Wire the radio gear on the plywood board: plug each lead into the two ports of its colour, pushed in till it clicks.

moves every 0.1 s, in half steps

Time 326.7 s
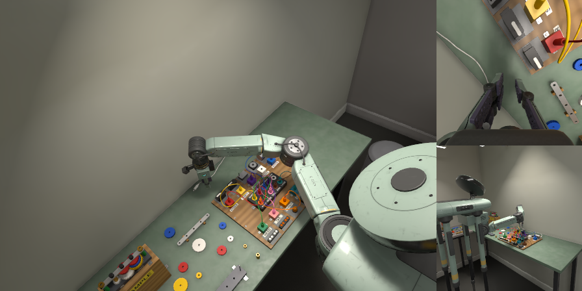C547 R453763434498600506525506403023e544713425

R483504522506406502500
R479506524505404504500
R476506524506412505500
R470506530505434504500
R466506531502464501500
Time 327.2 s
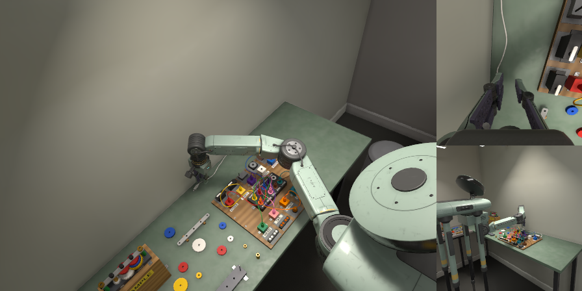C547 R447764441491599506582511443023e542717426

R474506523500484500500
hold
R500500500502500501500
hold
R498506499502502501529
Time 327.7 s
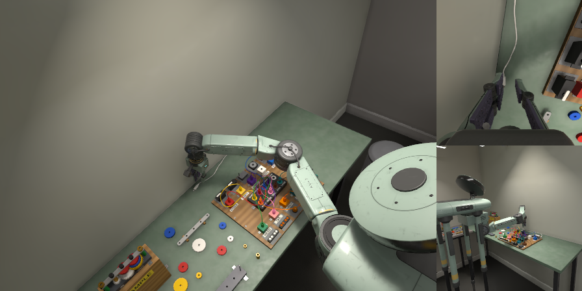C547 R444765443491599506584511447023e538718425

R491532495
R483560492500500500500
R485570493
R492562497
R498534499
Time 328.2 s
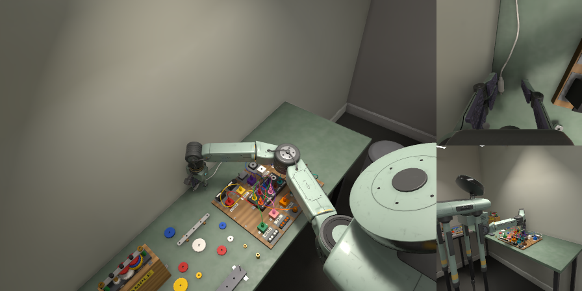C547 R442777441490599507584512446050e537723425

R496520505500500500461
hold
hold
hold
hold
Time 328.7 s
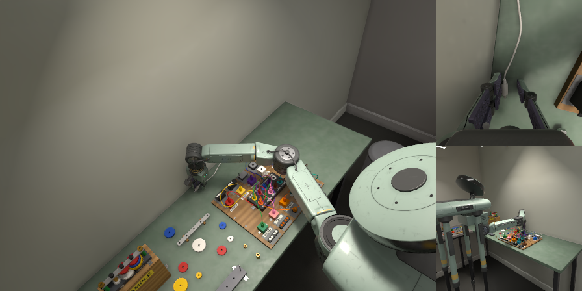C547 R442779442491599506584511446026e537724425

R500502500
hold
hold
hold
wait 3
R500464500
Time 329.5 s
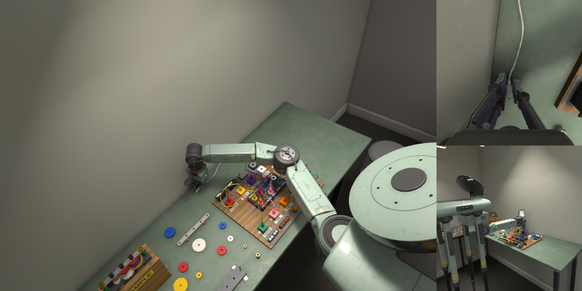C547 R442779442491599506584511446012e537724425

R500426500501502498500
R499390502504502495500
R502376501506502492500
R504366505509504492500
R514368511510506490500
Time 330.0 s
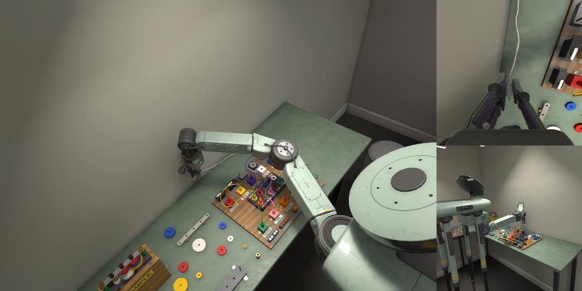C547 R442753442495599510583510445012e533710421

R541390535511506489500
R570422559511504489500
R593462579511506489500
R602486587513506487500
R604500588511506486500
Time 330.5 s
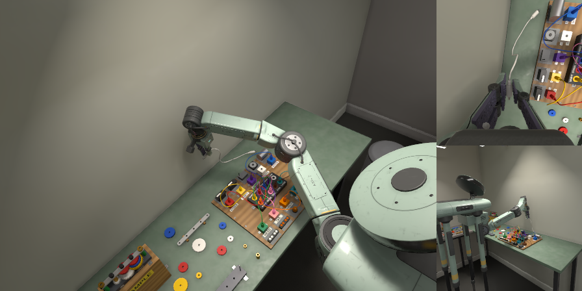C547 R460735457505598521581508442012e540699420

R607500588511506486500
R614500578513506487500
R617500561513506487500e580496511
R623500524512508484500
R628500488512508484500
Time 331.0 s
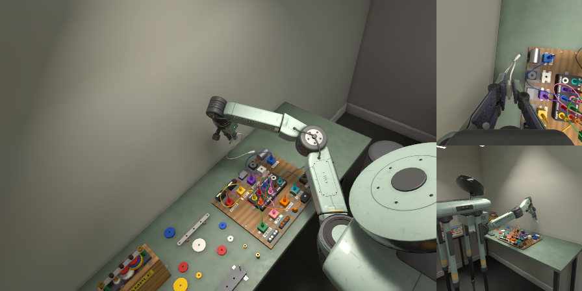C547 R490735474519594530578504438012e560697422

R624498454511506486500
R620498436510506487500
R619500428510508487500
R618506427508508486500
R607532434507508488500e591510474
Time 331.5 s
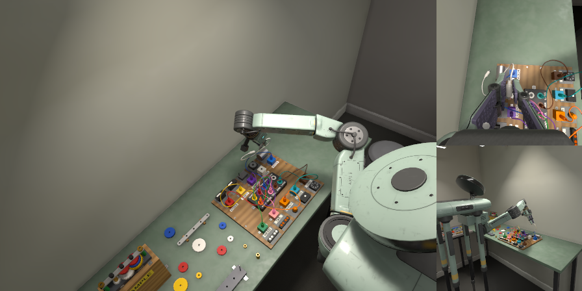C547 R521735460530587538575503434012e590691415

R590562443507506488500e574530486
R557592463506506489500
R523602483505506491500
R505594494502504494500
R500572497
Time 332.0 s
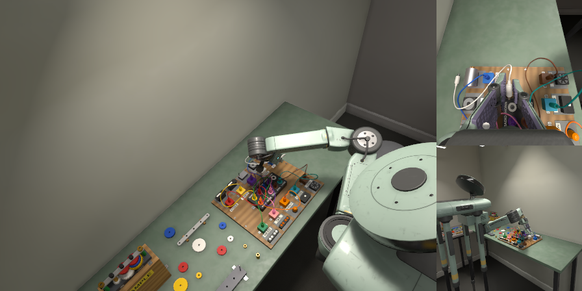C547 R534756452539582542572500431012e600699415

R498538499
hold
hold
hold
R502520501499500502500
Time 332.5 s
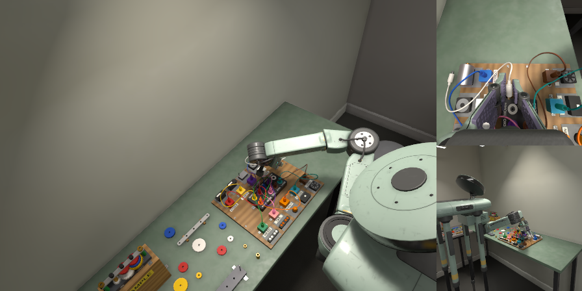C547 R534761451540582541572500431012e599701416

R502538504496500502500
R502544504495500504500
R500534503496500505500
R498518496498500503500
R493502492
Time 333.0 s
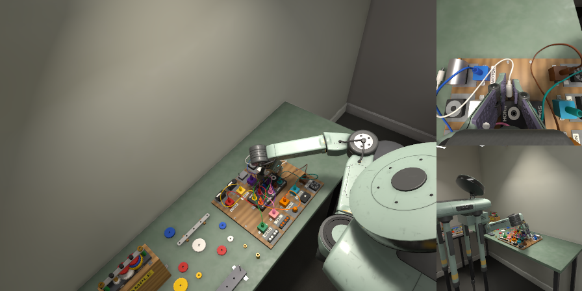C547 R534769452537584539572500431012e600705417

R492490491498500503500
R489486489495500506500
R489486489491500508500
R489490489490500510500
R492494491487500510500
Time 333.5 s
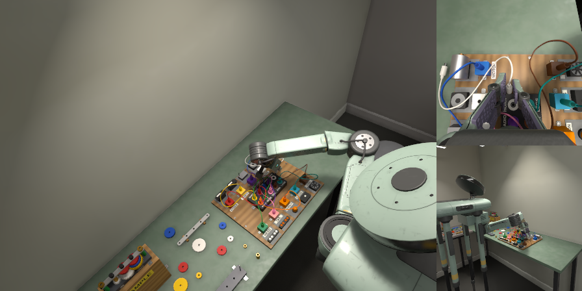C547 R532767450533588535572500431012e601705417

R493496492487500513500
R495498496487500513500
R495498496489500511500
hold
hold
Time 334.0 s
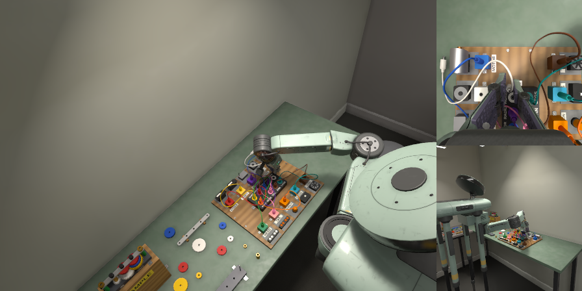C547 R531766448525593526572500431012e605708416

R502496501
R503488502500500500494
R503458502500500500494e501490496
R496430505500500500494
R472418514
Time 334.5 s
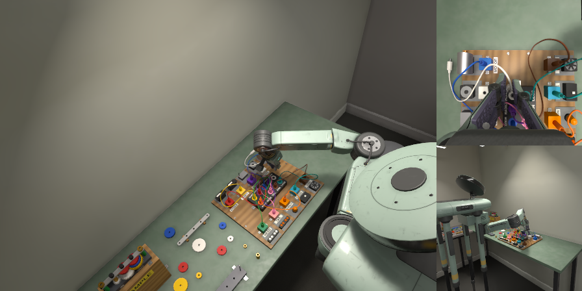C547 R531758449525593526572500431011e604706415

R445430528500500500500
R429476536
R432522536500500500500
R456552524
R481558511
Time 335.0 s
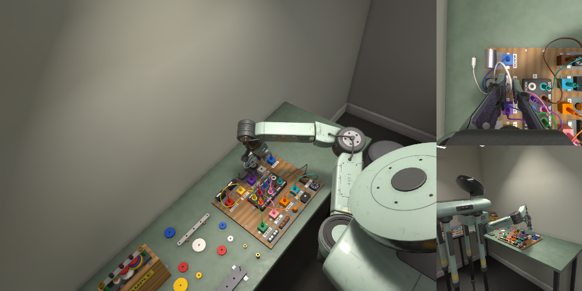C547 R516755456525593525572499431011e589704421

R497538500
R501516498
R501504498499500502500
hold
hold
